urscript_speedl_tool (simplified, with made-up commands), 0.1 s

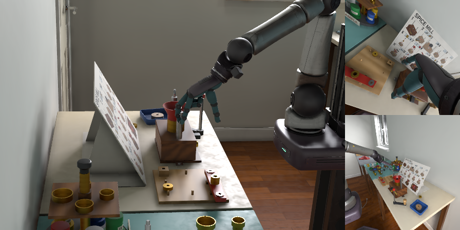R 105 620 1615, 1 100 -1, -99 0 -12, 96, tips 15 -10 124, 23 99 126, 6 104 125, -9 40 66, -21 39 60. Base. Camera 801, 1 35 94, 100 -4 0

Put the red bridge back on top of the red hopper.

speedl(in_tool([0.200, -0.051, 0.076, 0.00, 0.00, 0.00]), a=5)
rq_move(0)
set_thumb([0.000, 0.000, 0.000])
set_index([0.000, 0.000, 0.000])
set_middle([0.000, 0.000, 0.000])
set_ring([0.000, 0.000, 0.000])
set_little([0.000, 0.000, 0.000])
set_base([0.000, 0.000, 0.00])
